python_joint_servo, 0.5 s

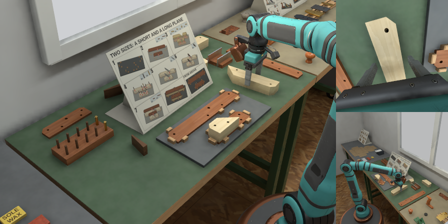R joints 62 -10 117 0 73 -38, 291 -426 889, 0 0 -100, 41 91 0, 84. Base. Camera 340 978 1730, 17 -79 -60, -98 -20 -1
arm.servo_j([1.077, -0.168, 2.041, 0.003, 1.268, -0.659])
arm.gripper.move(0.084)
base.move(0.000, 0.000, 0.000)

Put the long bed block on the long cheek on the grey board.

arm.servo_j([1.075, -0.165, 2.053, 0.003, 1.252, -0.658])
